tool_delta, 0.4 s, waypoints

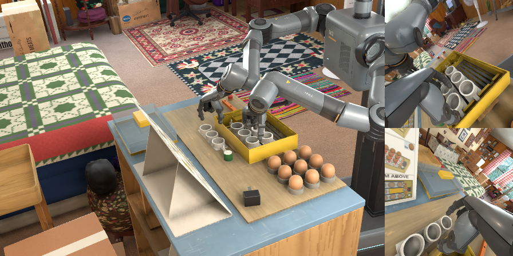R 2 825 1446, 1 100 0, -79 1 62, 40, tips 17 8 123, 27 85 125, 6 44 75, -13 41 67. L 155 812 1308, -1 100 1, 23 1 -97, 36, tips 17 -10 123, 27 -82 125, 6 -44 75, -13 -40 66. Base. Camera 1704, -4 51 86, 100 9 0

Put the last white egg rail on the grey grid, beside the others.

R501501506500501501499t500499500i500500500m500501500r500500499 L462584495499500442499t500500500i499500500m500500500r500500500 B500500500
